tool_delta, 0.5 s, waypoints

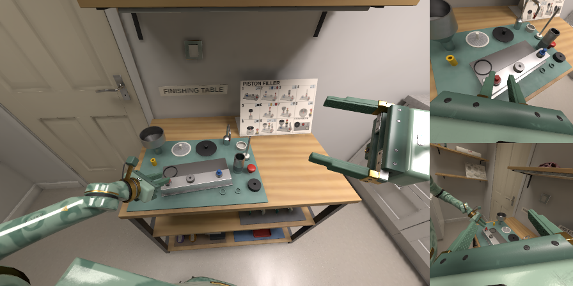R 197 181 214, -87 7 48, 42 -39 82, 110. L -192 504 314, 43 62 66, 84 0 -54, 28. Base. Camera 626, 0 71 70, 100 0 0

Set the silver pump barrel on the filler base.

R500500500 L555568560493495505508
